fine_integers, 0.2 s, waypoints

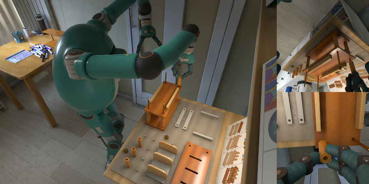R 483 -108 195, -7 3 -100, -90 43 7, 6, tips 0 -12 144, 12 11 146, -12 12 146. L 328 33 250, 12 -48 -87, 98 20 3, 126, tips 0 75 145, 12 -74 147, -12 -74 147. Base. Camera 323 -867 753, -6 75 -66, 100 4 -5
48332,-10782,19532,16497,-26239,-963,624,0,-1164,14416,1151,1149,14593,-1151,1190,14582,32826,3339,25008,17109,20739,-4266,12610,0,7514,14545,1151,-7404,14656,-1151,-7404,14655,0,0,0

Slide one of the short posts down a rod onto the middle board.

48300,-10876,17932,16493,-26241,-986,0,0,139,13910,1152,-44,14096,-1152,81,14103,32798,3378,24982,17131,20743,-4271,12610,0,7514,14544,1152,-7403,14656,-1151,-7404,14655,-14,15,-2
